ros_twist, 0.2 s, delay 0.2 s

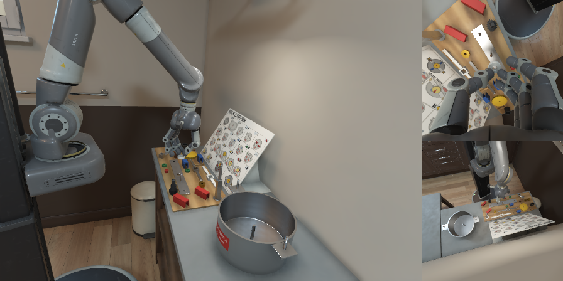R 458 -68 151, -3 4 -100, -63 77 5, 6, tips 0 -9 174, 30 36 178, 0 20 179, -30 18 178. Camera 24 -788 525, 58 73 -36, 80 -59 9

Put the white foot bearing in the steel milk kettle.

twist: {linear: {x: 0.001, y: -0.264, z: 0.032}, angular: {x: 0.05, y: 0.02, z: -0.61}}
gripper: {position: 0.000}
thumb: {thumb_x: 0.000, thumb_y: 0.000, thumb_z: 0.000}
index: {index_x: 0.000, index_y: 0.000, index_z: 0.000}
middle: {middle_x: 0.000, middle_y: 0.000, middle_z: 0.000}
ring: {ring_x: 0.000, ring_y: 0.000, ring_z: 0.000}
